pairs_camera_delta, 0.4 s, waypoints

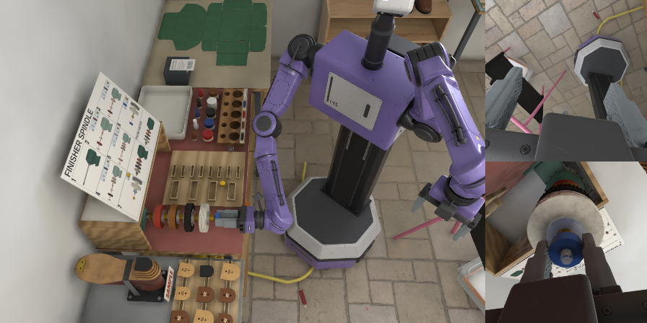R -81 197 1392, -100 -3 6, -7 49 -87, 36. L 451 136 929, 4 57 82, -73 -55 42, 94. Camera 1347, -4 -57 -82

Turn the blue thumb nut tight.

R: position x=+0 y=+1 z=+1 rotation rx=-52.3 ry=-0.6 rz=+2.7 grip=+15 | L: position x=+0 y=+0 z=+0
